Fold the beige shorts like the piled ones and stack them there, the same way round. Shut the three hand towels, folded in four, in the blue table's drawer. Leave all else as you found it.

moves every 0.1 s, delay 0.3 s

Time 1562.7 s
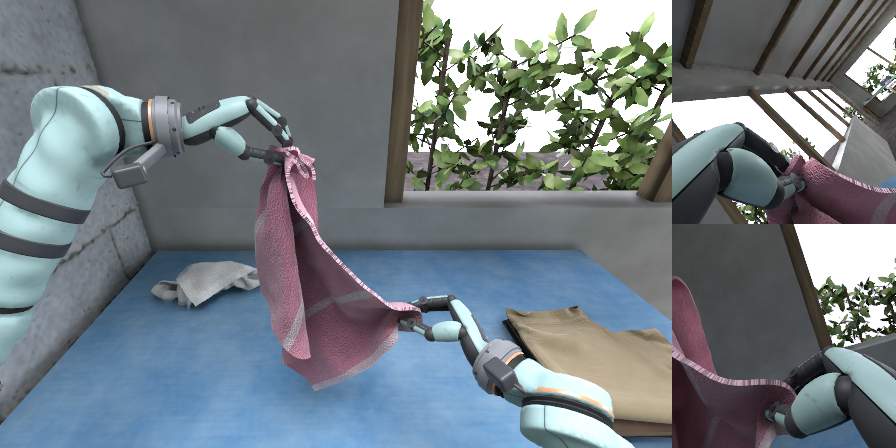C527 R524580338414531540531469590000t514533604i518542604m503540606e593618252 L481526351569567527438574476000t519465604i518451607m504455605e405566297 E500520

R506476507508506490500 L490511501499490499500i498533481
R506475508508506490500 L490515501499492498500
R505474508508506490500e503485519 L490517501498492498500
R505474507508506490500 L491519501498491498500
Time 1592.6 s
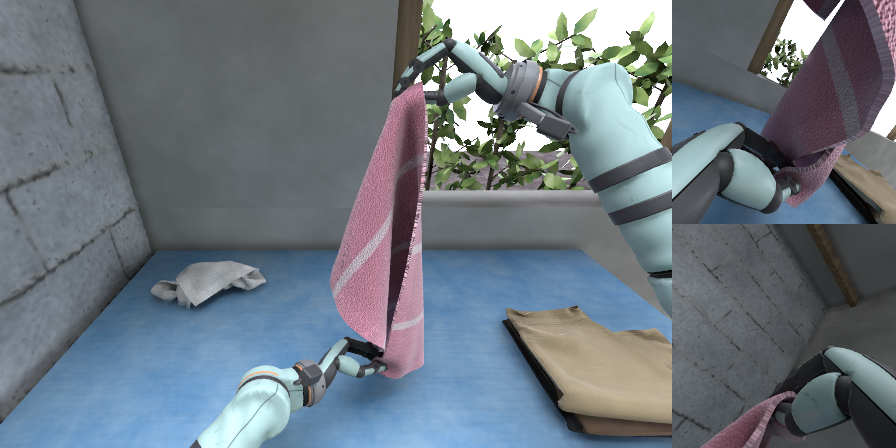C527 R520509357413545521460412524000t514535603i518542604m503540606e592557294 L516612342596527494493503400000t513464602i518452605m501457603e427622265 E500520

R510507495499510500500 L476494496508496508500t506465476i497529483m503511494
R510508496499510500500 L476494496508496508500
R510508496498510499500 L476493497509495507500
R509508496498510499500 L477493497509495507500
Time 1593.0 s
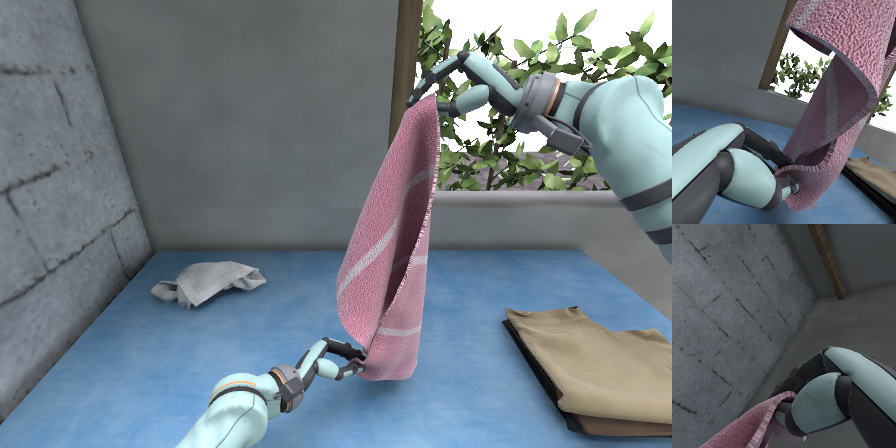C527 R525512356418546533464412532000t514534603i518542604m503540606e602558287 L505611341592538505499515401000t513463603i519452606m502456604e421624260 E500520

R509508496499510499500 L477492497508495508500t506465476
R509508496499511500500 L477492497508495508500
R509509495498511500500 L478492498508496508500
R509509495498510499500 L478491498509496508500
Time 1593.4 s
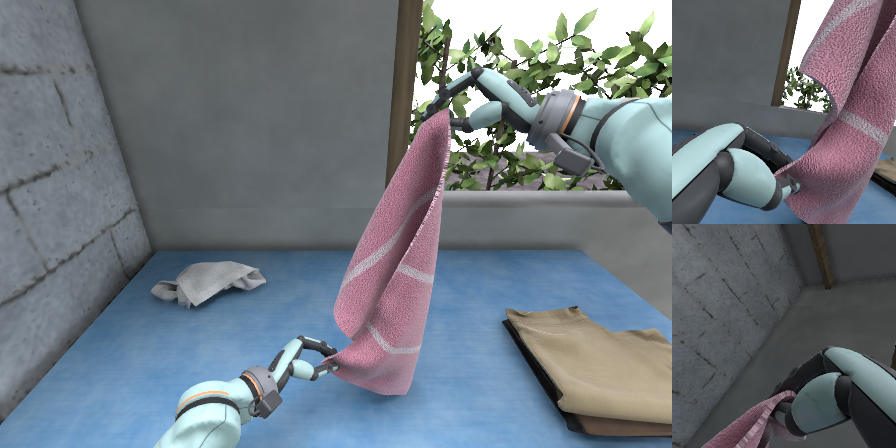C527 R530517356424547544469413539000t514535603i518542604m503540606e611555279 L495609340587547517504528404000t513463603i519452606m504456604e416624255 E500520

R509510495499509499500 L478490499509495508500
R508511495499509499500e507505491 L477490500508495508500
R508511496498510499500e504516496 L478489501508495507500
R509511496498511500500e502522499 L478487502509495507500
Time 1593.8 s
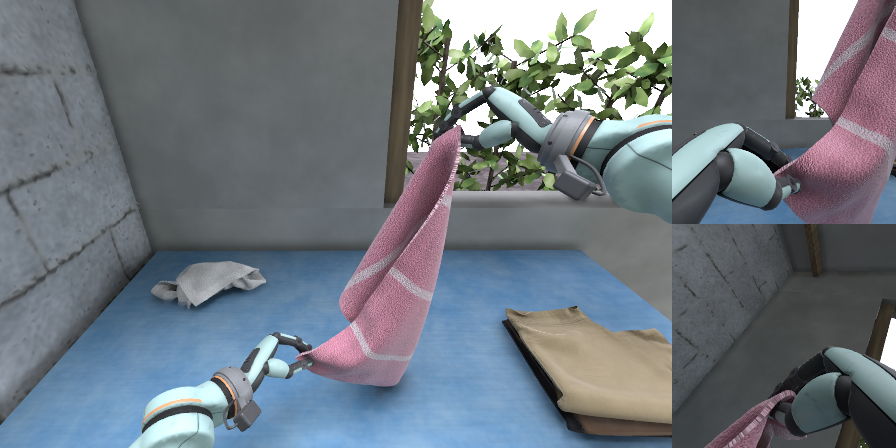C527 R535522355432549555475414545000t514535603i518542604m503540606e617547270 L485606341578554530507541409000t514463603i519452606m505456604e412624252 E500520

R510511496499511500500e502522498 L477486503509495508500
R509511496499510500500e501519498 L478486503508495508500
R509511496498510500500 L478484503508495508500
R508513495498511499500 L480484502509495508500
